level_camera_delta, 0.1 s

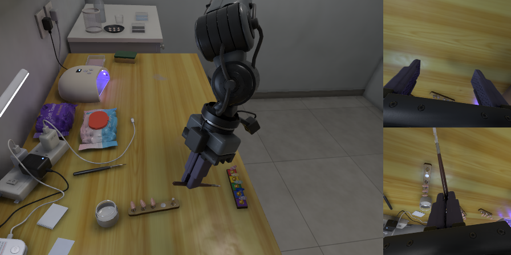R 28 399 332, -28 93 -22, 61 -1 -79, 7. L 71 424 52, -12 99 -2, 16 0 -99, 94. Base. Camera 540, 4 63 78, 100 -7 0

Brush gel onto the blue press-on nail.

R535509526506525491501 L500500500 B500500500
